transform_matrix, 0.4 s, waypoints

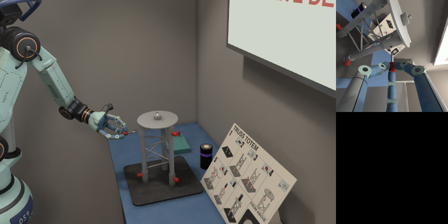R 400 227 263, 92 -21 -32, 1 -82 57, 13, tips 0 -14 146, 12 7 146, -13 7 146. Base. Camera 757 -902 858, -14 91 -40, 99 13 -4
matrix: 0.382 0.006 0.924 0.400 0.525 -0.824 -0.212 0.227 0.761 0.566 -0.318 0.263; gripper: 0.013; thumb: 0.000 -0.014 0.146; index: 0.012 0.007 0.146; middle: -0.013 0.007 0.146
base: 0.000 0.000 0.000

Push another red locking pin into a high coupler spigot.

matrix: 0.378 0.011 0.926 0.407 0.527 -0.825 -0.205 0.236 0.761 0.566 -0.317 0.263; gripper: 0.001; thumb: 0.000 -0.005 0.142; index: 0.001 0.000 0.140; middle: -0.004 0.002 0.142
